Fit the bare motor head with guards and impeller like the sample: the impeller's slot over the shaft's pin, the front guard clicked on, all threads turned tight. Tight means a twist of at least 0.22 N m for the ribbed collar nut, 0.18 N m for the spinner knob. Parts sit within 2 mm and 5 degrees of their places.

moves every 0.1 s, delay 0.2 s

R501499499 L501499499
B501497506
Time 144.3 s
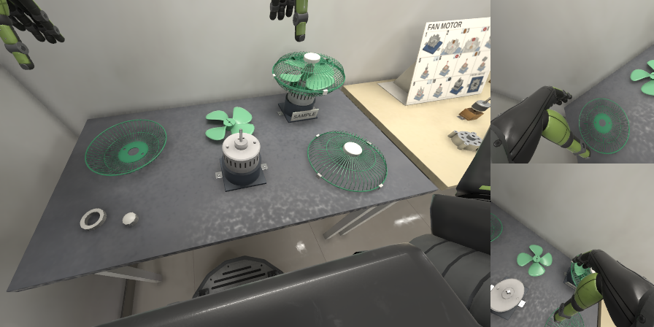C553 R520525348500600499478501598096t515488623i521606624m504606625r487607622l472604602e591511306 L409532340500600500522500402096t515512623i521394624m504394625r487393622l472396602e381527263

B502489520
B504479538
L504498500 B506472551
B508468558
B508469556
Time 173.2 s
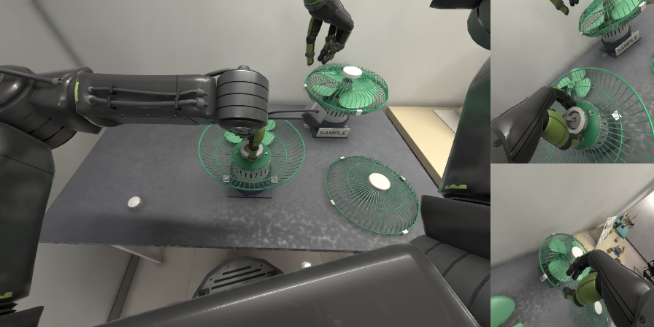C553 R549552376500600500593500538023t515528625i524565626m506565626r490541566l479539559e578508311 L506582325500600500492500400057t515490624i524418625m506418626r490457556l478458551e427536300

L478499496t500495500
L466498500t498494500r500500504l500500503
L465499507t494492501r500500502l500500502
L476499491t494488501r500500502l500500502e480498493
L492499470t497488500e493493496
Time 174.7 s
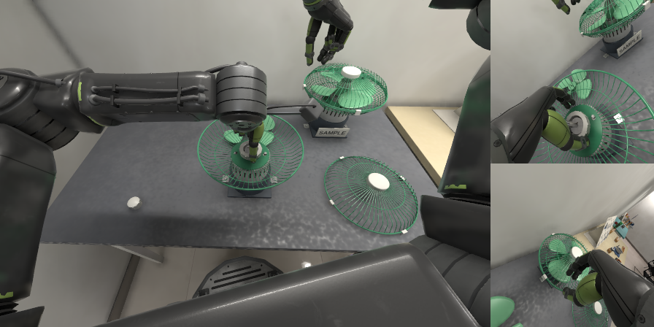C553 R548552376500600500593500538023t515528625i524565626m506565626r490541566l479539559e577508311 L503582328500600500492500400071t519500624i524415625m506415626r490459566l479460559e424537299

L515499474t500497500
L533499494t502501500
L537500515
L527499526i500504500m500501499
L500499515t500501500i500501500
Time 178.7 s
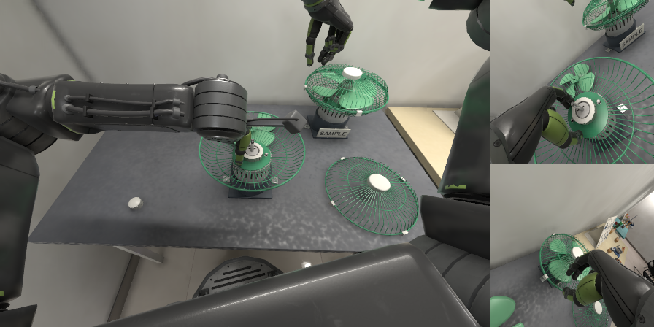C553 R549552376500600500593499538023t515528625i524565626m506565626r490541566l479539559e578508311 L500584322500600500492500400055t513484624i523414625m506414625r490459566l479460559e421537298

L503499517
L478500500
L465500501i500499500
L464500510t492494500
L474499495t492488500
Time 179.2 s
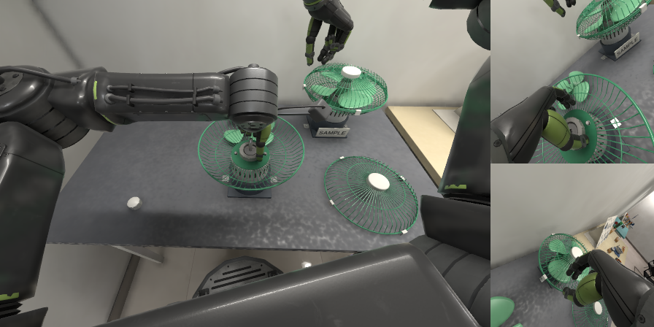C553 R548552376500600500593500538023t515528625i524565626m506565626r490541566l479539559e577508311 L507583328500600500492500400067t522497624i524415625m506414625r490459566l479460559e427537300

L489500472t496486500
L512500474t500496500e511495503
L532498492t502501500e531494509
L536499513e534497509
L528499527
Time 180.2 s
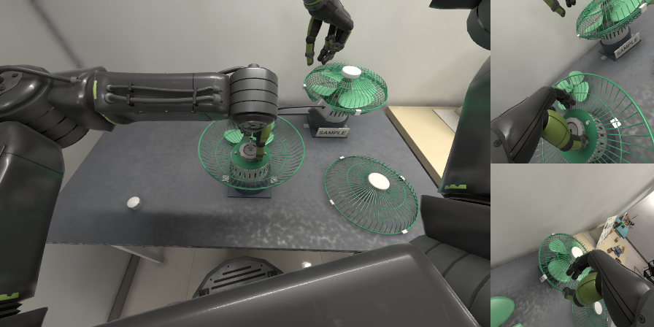C553 R548552376500600500593500538023t515528625i524565626m506565626r490541566l479539559e576508311 L507583328500600500492500400067t521497624i524415625m506414625r490459566l479460559e427537300

L489500473t496487500
L512500474t500496500
L532499492t502501500e531495509
L536499514t502503500e534496509
L528499527i500503500
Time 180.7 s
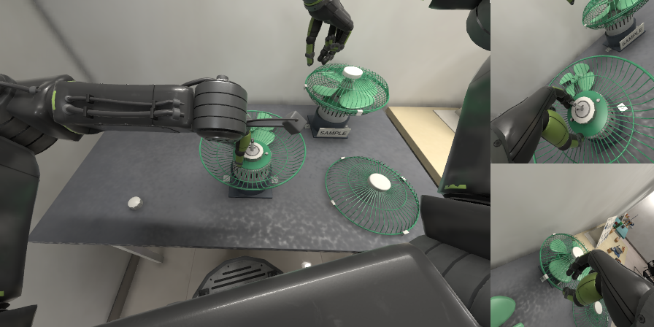C553 R549552376500600500593500538023t515528625i524565626m506565626r490541566l479539559e578508311 L500584322500600500492500400060t513489624i523413625m506414625r490459566l479460559e421537298

L502500517i500501500
L478501501
L465501502
L464501510t493493500
L473500496t492488500
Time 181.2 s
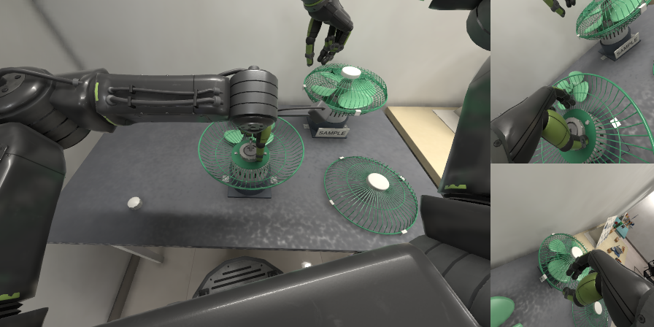C553 R548552376500600500593500538023t515528625i524565626m506565626r490541566l479539559e577508311 L508584328500600500492500400067t521497624i524415625m506414625r490459566l479460559e427537300

L488501473t496486500e487495495
L512501474t500496500m500500501e511495503
L531499492t501501500e531497509
L536499514t502504500
L528499527
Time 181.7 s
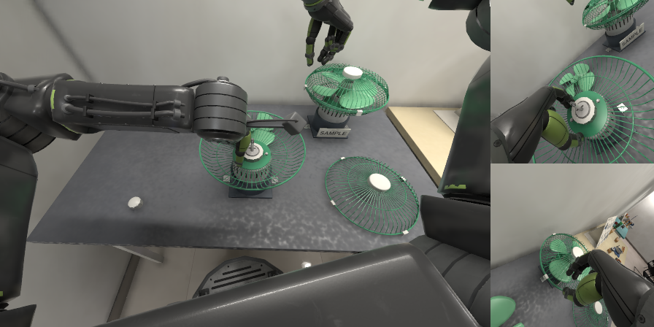C553 R549552376500600500593500538023t515528625i524565626m506565626r490541566l479539559e578508311 L500584322500600500492500400059t513488624i523413625m506414625r490459566l479460559e421537298

L502499517
L478501501t500497501
L465502503i501496501
L465501510t492494501
L484500500t489490501
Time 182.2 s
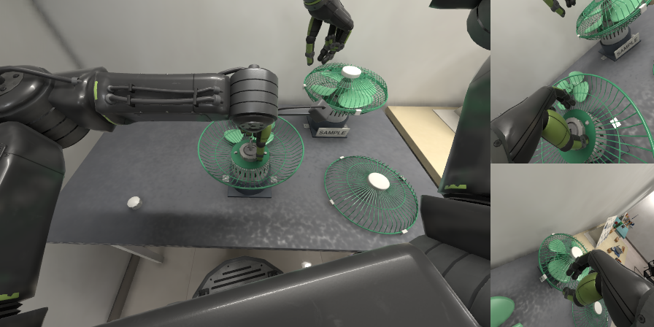C553 R548552376500600500593500538023t515528625i524565626m506565626r490541566l479539559e577508311 L508584328500600500492500400066t522496624i524416625m506415625r490459566l479460559e427537300

L507501485t488483501e510497503
L513501485t490483499m500499500e513494503
L507499493t494489499i499501500e505496501
Lt496492499i499501499e500500500
hold
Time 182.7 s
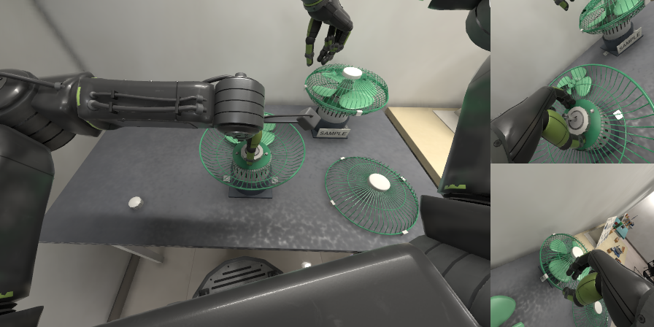C553 R549552377500600500593500538023t515528625i524565626m506565626r490541566l479539559e578508311 L505584325500600500492500400062t513491624i524413626m506415625r490459566l479460559e425537299

Lt503496500i500503500m500505500
L498499500500501500500t505500500i500505500m500505500
L499499500500502500500t505501500i500506500m500505500
L499499500500502499500i500505500m500505500
L500499499500502499500i500505500m500505500
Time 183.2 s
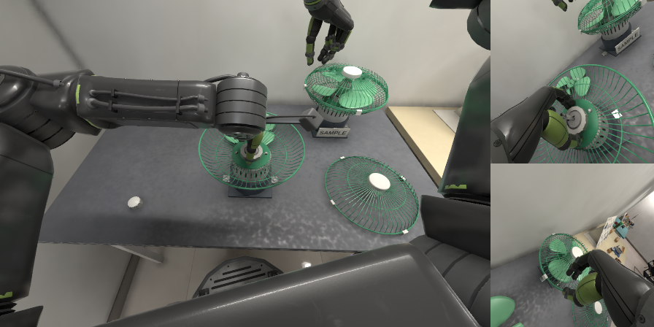C553 R549552376500600500593500538023t515528625i524565626m506565626r490541566l479539559e577508311 L505584325499600500491500400057t512489624i523418625m506418625r490459566l479460559e425536299

L500499499500503500500i500505500m500505500
L499499499500503500500t502499501i500505500m500505500
L499499499500506500500i500505500m500499500
L499499499500510500500t501489500i500503500m500503499r500500499
L499499498500512500500t501478498i499507499m500507498r500500497l500500498
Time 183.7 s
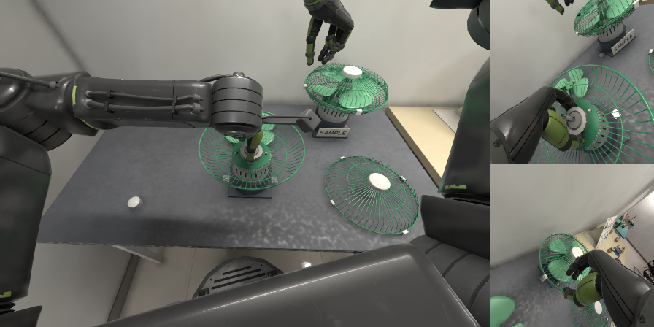C553 R549552376500600500593500538023t515528625i524565626m506565626r490541566l479539559e577508311 L505584325500600500487500401052t514491624i524424625m506424625r490459566l479460559e424537299

L499499498500513500500t500470495i499512498m500512497
L500499499500513500500t499472495i499513497r500500497l501500497
L500499499500513499500t497472495i499515497m500513497r500500497
L500499499500498500500t495472494l501499498
Lt493472494r500500497l500500498
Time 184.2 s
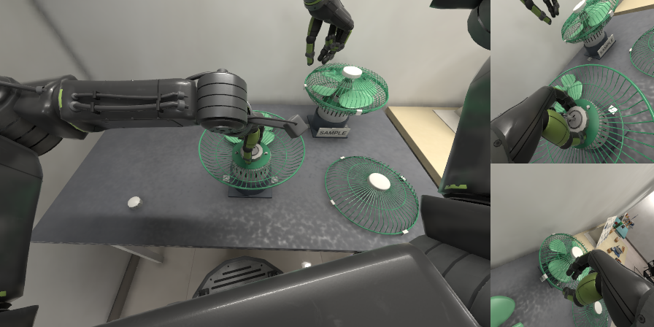C553 R549552376500600500593500538023t515528625i524565626m506565626r490541566l479539559e578508311 L505584325500600500464500407048t520488625i523424625m506425625r490459563l479460557e418540297

L499499499
Lt498472494r500500497l500500498
hold
L498499499500501500500t498478496i499511498m500510497l500500498
L499499500t499491499i500504499m500504499r500500501l500500501
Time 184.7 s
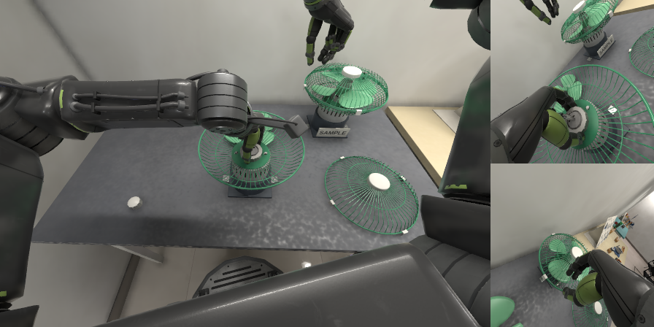C553 R549552376500600500593500538023t515528625i524565626m506565626r490541566l479539559e577508311 L505584325500600500468500405048t515488624i524425625m506425625r490460559l479460554e419539298

Lt500501500i500499500m500499500
L500499500t500503500i500497500m500497500
L500499500500499500500t499504500i500495500m500495500
L500499500500488500500t499505500i499490500m500490500r500500502l500500502
L501499501500476500500i500492500m500492500r500500504
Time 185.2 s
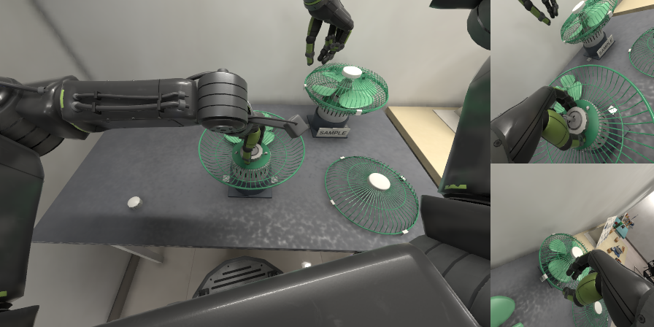C553 R549552376500600500593500538023t515528625i524565626m506565626r490541566l479539559e577508311 L505584325499600500468500405055t515492624i524422625m506422625r490460560l478460554e420539298

L512499507500481500500t500501500i500496500r500500504l500500503
L521499514t500497500r500500504
L505500507t501494500i500499500
L482501497t501491500l500500501e481500496
L468501502500500499500t500489500i500497500e469500492
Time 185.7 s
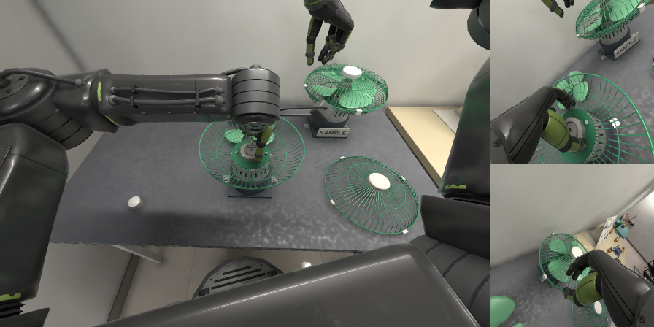C553 R549552376500600500593500538023t515528625i524565626m506565626r490541566l479539559e577508311 L510583329500600500491500400069t515499624i524417625m506414625r490460565l478460558e430538301

L466500509t495490500i500498500r500500501l501501502
L472500494t490487501i500499500
L482500475t485483500
L506501480t493492500i500501500
L525500499t498502500m500501500
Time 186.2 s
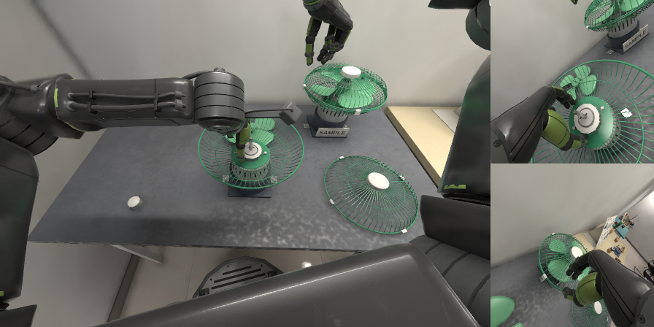C553 R548552377500600500593500538023t515528625i524565626m506565626r490541566l479539559e577508311 L498584326501600500492500400062t517490624i524414625m506414625r490460566l479461559e418538298

L523499505t501505500
Lt502505500
L499499500
Lm501500500
hold
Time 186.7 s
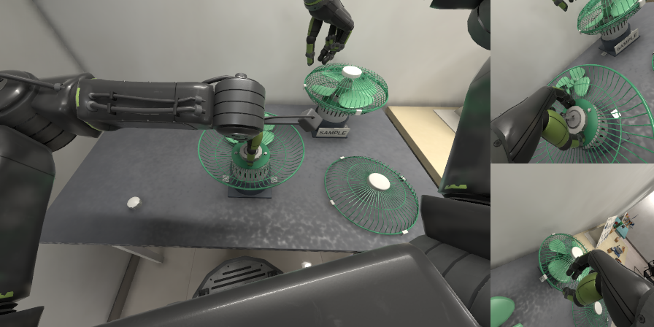C553 R549552376500600500593500538023t515528625i524565626m506565626r490541566l479539559e577508311 L505584324500600500491500400061t515491624i524415625m506415625r490460566l479461560e424538299

hold
L501499499
hold
Lm499500501
hold
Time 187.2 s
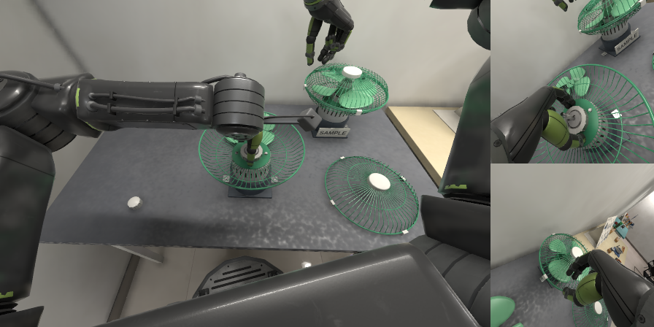C553 R549552376500600500593500538023t515528625i524565626m506565626r490541566l479539559e577508311 L505584324500600500491500400062t515491624i524415625m507415625r490460566l479461560e425538299

hold
L499499499500501500500t500494500i500505500m500505500
L499500499500502500500
L499500499500503500500i500505500m500505499
L499499499500503500500t500501500i500505500m500505500
L500499499500502500500t500501500i500505500m500505500
L500499499500503500500i500505500m500505500
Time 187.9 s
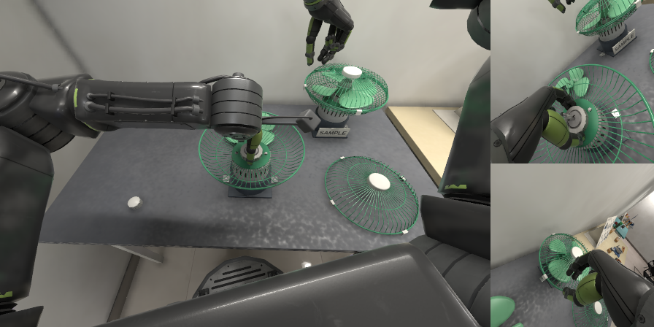C553 R549552376500600500593500538023t515528625i524565626m506565626r490541566l479539559e577508311 L505584324500600500488500401053t515488624i524420625m506420625r490460566l479461560e424538299

L499499499500507500500t500493500i500502500m500502499
L499499498500511500500t501479497i499507499m500507498r500500497l500500498e490500497
L500499498500512500500t501466493i499513497m500513496
L499499499500513500500t501464491i499516496m500515495l501500497
L500499499500513499500t499464491i499519496m500517495r500500497
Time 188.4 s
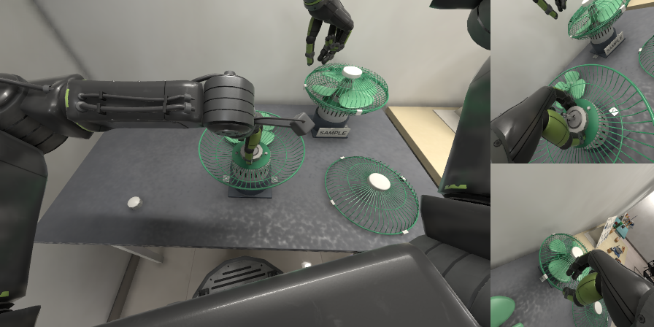C553 R549552376500600500593500538023t515528625i524565626m506565626r490541566l479539559e577508311 L505584324500600500476500403049t518487624i523423625m506423625r491460565l479461559e422538298

L500499499500499500500t496465491l501499497
Lt493465491r500500497
Lr499500497l500500498
L499499499l500500498
Lt495464490r500499497l500500498
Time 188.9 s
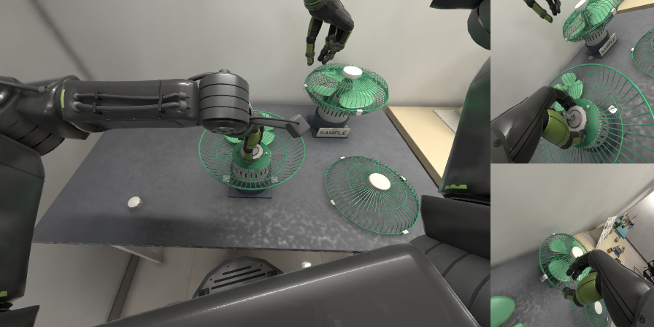C553 R549552376500600500593500538023t515528625i524565626m506565626r490541566l479539559e577508311 L505584324499600499470499404048t519486625i524423625m505424625r491460561l480460555e420539298

hold
Rt500498500i500503500m500499499 Lt495464490r500499498l500499498
Rt500488502i499515503m499488490
Rt500474501i497529501m499481474
Rt500466499i493534498m500479461 Lr499499499l500499499
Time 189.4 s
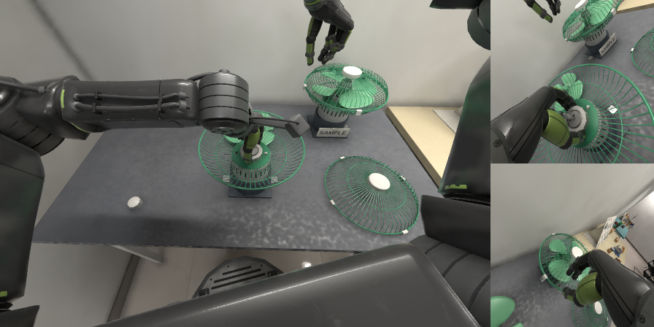C553 R549552376500600500593500538024t515527625i524567626m506565625r490541566l479539559e577508311 L505584324499600499470499405048t518486625i524423625m505424625r490459557l479460552e420539298

Rt500471497i493525496m501492463
Rm501498479
Rm501499491 Lt495464490r500498499
Ri499502499m500499495
Rm500500496
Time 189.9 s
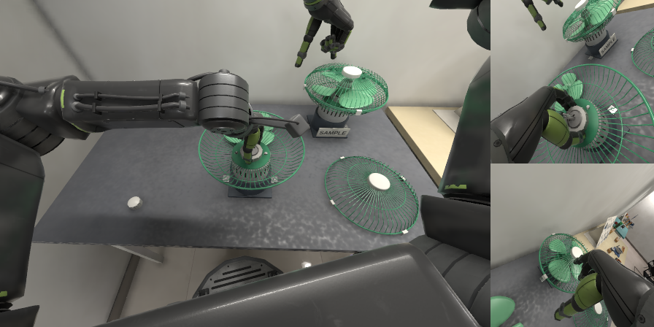C553 R549552376500600500593500538070t515489623i516604625m506544579r490541566l479539559e577508311 L505584324499600499470499404048t517486625i524423625m506424625r490458556l478458551e420539298

R496499499t500513501i499491501 Lt496478496i499511499m501510498
R488500499500501500500t500516502i499488501 Lt499496500i500502500m500502500r500501500
R478502500500503500500t500514501i500490500 L499498499t500502500i500498500m500498500
R466505502500505500500t500511500 L499498499t500503500i500496500m500496500
R457508503500506500500t500509500i500494499 L499495499t499507500i500492500m500492500r500501502l500501501
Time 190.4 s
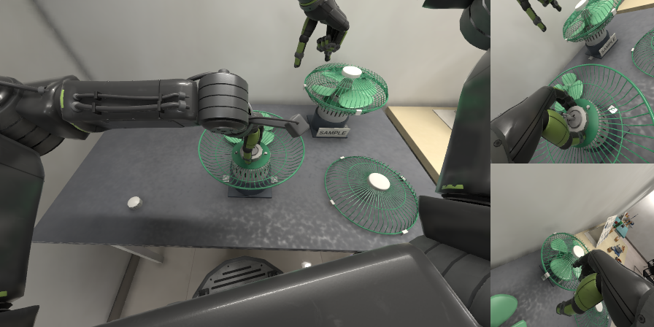C553 R544552377500600500593500536050t515502625i515591627m506544575r490541566l479539559e573508313 L505584325499600500470499405051t518488625i524422625m506423625r490458556l478458551e420539298

R452511503500507500500t500504500i500497500 L499487499t498508499i500490500m500490500r500501504l500501503
R452515502500507500500t500503500i500496500 L499477498500501500500t498505500i500494500m500493500l500501503
R455521502500507500500i500496500 L500464498500503500500t498501500r500501506l501501506
R459526502501507500500t501509500i501490500m500500499 L493460497500504500500r500501505l500501504
R464532502501507500500t500500499i500498500m500500499 L474472492500506500500t499498500r500501505l500500503
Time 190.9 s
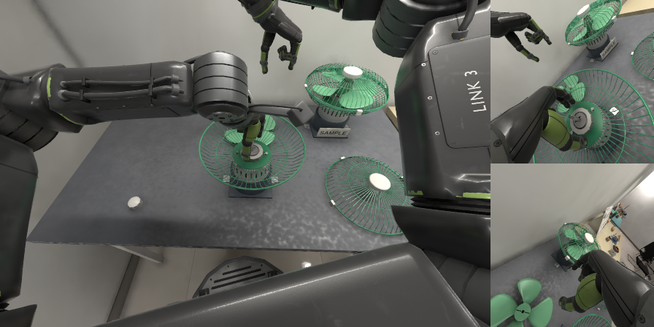C553 R521559378500600500597500525040t515510625i515586626m506544575r490541566l479539559e554512318 L505577324499600499469499405068t516496624i524413625m506412625r490459559l478460554e420536297

R471538501500507500500t501515498i501485498m500500499r500500499l500501499 L458486488500507500500r500500502l500500502e455499479
R482544500500507500500t500497500i500503500m500500501r500500501l500500501 L450496487500507499500r500500502
R491547500500507501500t500496500m500500501l500500501 L448499486500507499500
R498546500501506501500 L449502485500507500500l501500501
R501540499501505500500 L450504486500507501500
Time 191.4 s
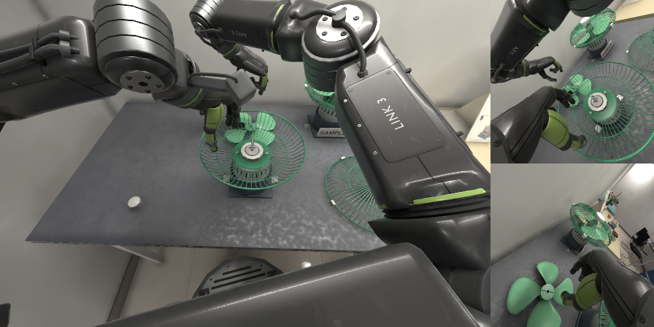C553 R506581380501600500599499511028t516518624i516577625m506544574r490541566l478539559e534526322 L486566320500600500458500409067t515494624i524413625m506412625r490460565l478460558e404533288

R502529499500504500500 L450505486500507501500l501501501
R501518499500503500500 L449506486500507500500
L449507486499507500500
L450508486499507500500e473511445
L451509486500507500500
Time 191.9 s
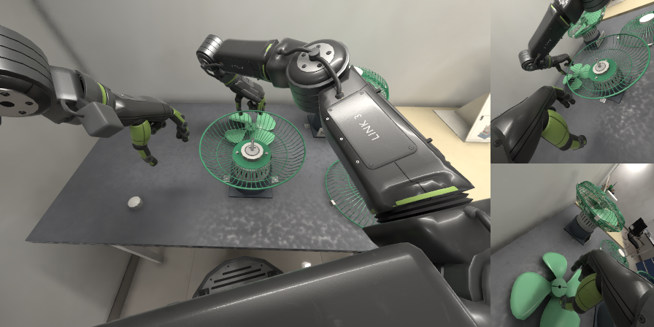C553 R506598380501600500600499503037t515511624i515582626m506544575r490541567l478539560e531538324 L457569312500600501446501416067t515494624i524413625m506412625r490460566l479461560e379543265

R501499499 L452509487500507501500
L453509488500507501500
L458509489500506500500
L470506491500504500500
R502499499 L482503495500503501500
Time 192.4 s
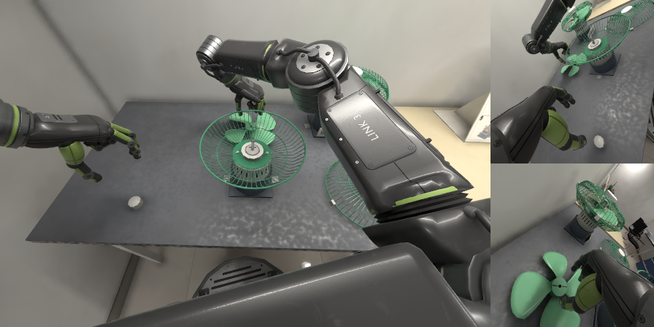C553 R506598380501600500600499503037t515511624i515582626m506544575r490541567l478539560e531538324 L430575305501600500436501424067t515494624i524413625m506412625r490460566l479461560e368549235

L493501498
L499500499
hold
hold
hold
hold
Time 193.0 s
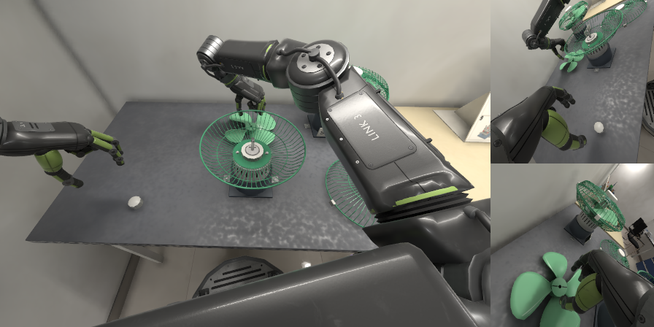C553 R506598380501600500600499503037t515511624i515582626m506544575r490541567l478539560e532538324 L423576304500600500433500426067t515494624i524413625m506412625r490460566l479461560e367550226

L502498500
L503498500
hold
hold
R502508497 L501499499
R503517496500501501500
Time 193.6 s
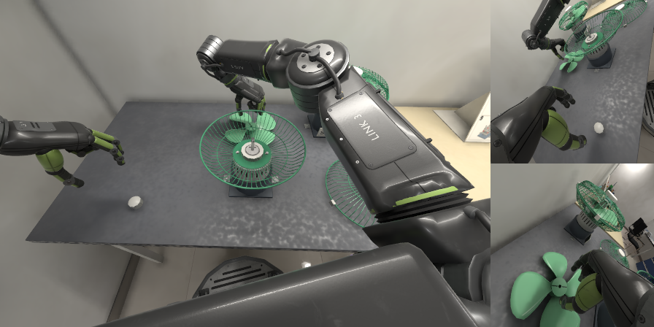C553 R506598380501600500600499503037t515511624i515582626m506544575r490541567l478539560e532538324 L423576304500600500433500426067t515494624i524413625m506412625r490460566l479461560e367549226

R504526496
R504530497
R502525498
R501516499
R501506499
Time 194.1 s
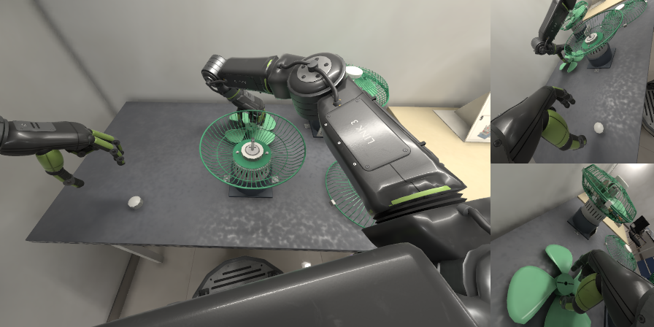C553 R507610379500600500600500502037t515511624i515582626m506544575r490541567l478539560e533543325 L423576304500600500433500426067t515494624i524413625m506412625r490460566l479461560e367549226

R501501499
R501500499
hold
Rt500506501i500496500
hold
Rt500506500i500496500
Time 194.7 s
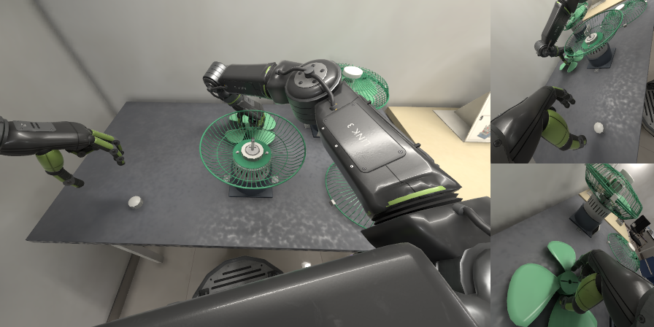C553 R507613379500600500600500502037t515511624i515582626m506544575r490541567l478539560e533545325 L423576304500600500433500426067t515494624i524413625m506412625r490460566l479461560e367550226

Rt500504500i500495500
Rt500504500i500495500
Ri500499500
Rt500505500
Rt500506500
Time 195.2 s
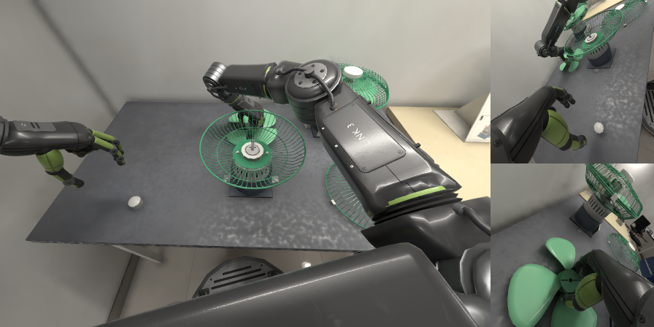C553 R507613379500600500600500502028t515517625i515576626m506544575r490541567l478539560e533545325 L423576304500600500433500426067t515494624i524413625m506412625r490460566l479461560e367550226

hold
Rt500506499
Rt500508498i500491499m500500499r500500499l501500499
Rt501515496i501482497m500500497r500500497l501500497
Rt502521494i503475494
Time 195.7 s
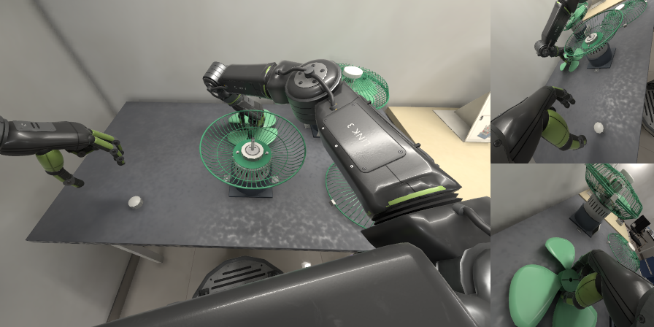C553 R507613379500600500600500502025t515521625i515579626m506544575r490541567l478539560e533545325 L423576304500600500433500426067t515494624i524413625m506412625r490460566l479461560e367550226

Ri503477495m500500497r500500497l501500497
Rt502516497i502484497m500500497r500500497l501501497
Rt502518496i501482497m500500497r500500497
Rt502520495i501480496m500500497r500500497l500500498
R501498499t501513498i501488498m500500497r500500497l500500498
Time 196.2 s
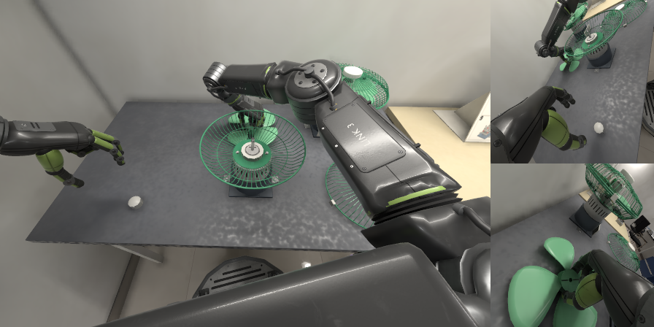C553 R507613379500600500600500502023t515522624i516576625m506544570r490541562l479539555e533545325 L423576304500600500433500426067t515494624i524413625m506412625r490460566l479461560e367550226

R501491500t501510498i501490498m500500497l500500498
R501481502500499501500m500500497r500501497l500501498
R502471513500495501500m500500497
R503464522499490501500t501512498i501489499r500501498l500501499
R503456518499487501500t501514497i501487498m500501498r500501498l500501499
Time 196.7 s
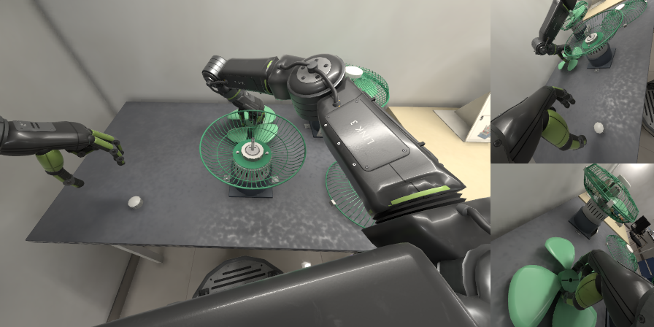C553 R507608380499600500600501504024t515521624i515576625m506544565r490541558l479540552e533543325 L423576304500600500433500426067t515494624i524413625m506412625r490460566l479461560e367549226

R503451508500486501500t502516496i502484497
R503447502500486501500t502518496i502482497r499501499l500501499
R503448497499485502500t502520495i503480496r499501499
R501451487499485502500t502522494i503478495e521462493
R501458476499486501500
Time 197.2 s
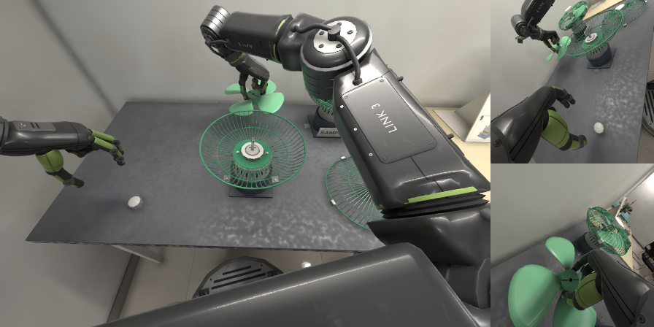C553 R508582386497600498596503529024t515522624i515576625m506545563r490542556l478541551e535531323 L423576304500600500433500426067t515494624i524413625m506412625r490460566l479461560e367549226

R500470462498486501500i502478495
R500484453498486501500
R500490449498486501500
R499492447498486501500e526474484
R499494448498486501500e520475483
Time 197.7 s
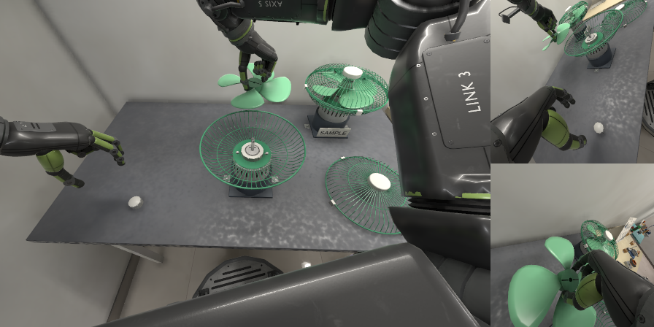C553 R507566368496600494584506554024t515522624i516576625m506545563r490543556l478542551e552513319 L423577304500600500433500426067t515494624i524413625m506412625r490460566l479461560e367550226

R499495447497486500500e519483486
R499495447497485500500e517488488
R499494449497486501500e515489489
R499495451497487501500e511490490
R499497455498488500500
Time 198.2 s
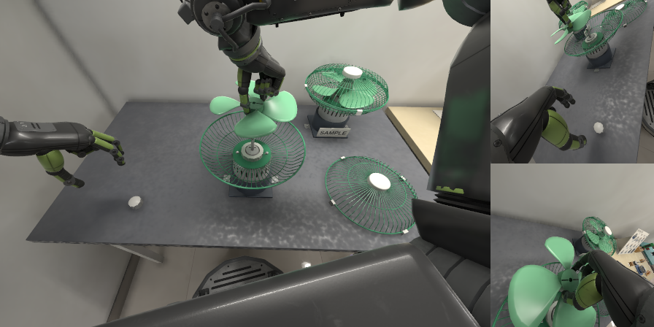C553 R506563339497600490565509575023t515522624i516576625m506545563r490543556l478542551e564502311 L423577304500600500433500426067t515494624i524413625m506412625r490460566l479461560e367550226

R500505471498491500500
R500511488498495500500
R501509497
R501503500
hold
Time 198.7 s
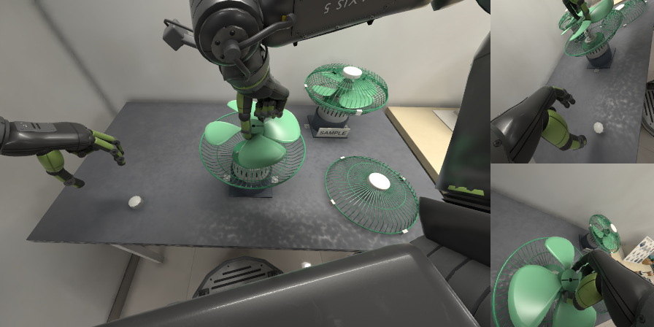C553 R506565323499599487552511585023t515522624i516576625m506545563r490543556l478542551e568499308 L423577304500600500433500426067t515494624i524413625m506412625r490460566l479461560e367550227

hold
hold
R501501500
R501503501
R501505502
R501505501500499499500
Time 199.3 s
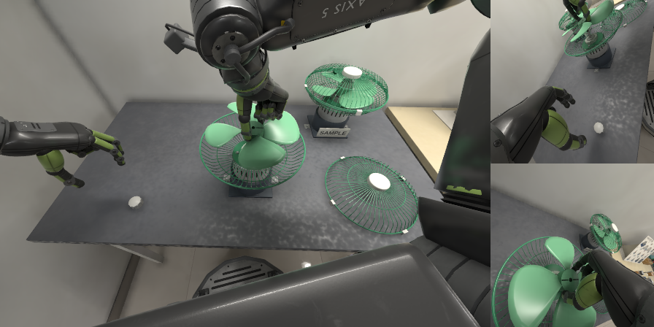C553 R506566323499599487552512584023t515522624i516576625m506545563r490543556l478542551e568500309 L423577304500600500433500426067t515494624i524413625m506412625r490460566l479461560e367550227

R501504500
R501504499
R501504499
R502504500
R501504500500500499500
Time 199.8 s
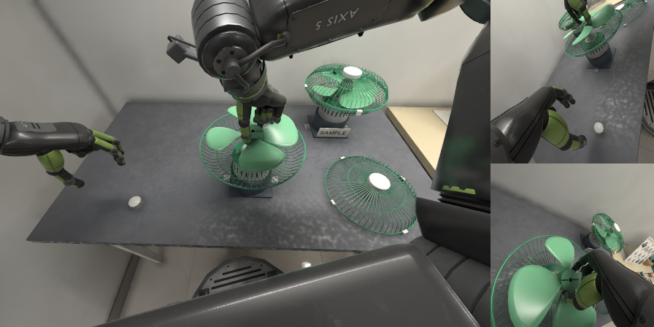C553 R506569324500599487552511585023t515522624i516576625m506545563r490543556l478542551e567501310 L423577304500600500433500426067t515494624i524413625m506412625r490460566l479461560e367550226

R501505500
R501505499
R501505499
R501504500
R501504500
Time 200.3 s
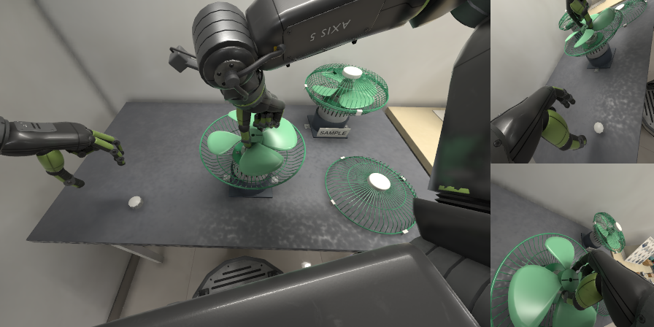C553 R506572324501599487552511585023t515522624i516576625m506545563r490543556l478542551e566502311 L423577304500600500433500426067t515494624i524413625m506412625r490460566l479461560e367550226

R501504499
R501504499
R501505499t503521495
R501505499
R501504500
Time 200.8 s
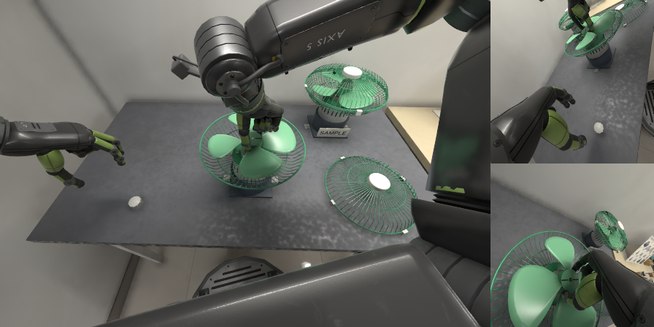C553 R506575324501599487552511585023t515522624i516576625m506545563r490543556l478542551e565503312 L423577304500600500433500426067t515494624i524413625m506412625r490460566l479461560e367550226

R501504500
hold
hold
hold
Rt501511498i501489498 L501506500t500488500i500512500m501512500
R501500499t500501500i500500501 L501515500
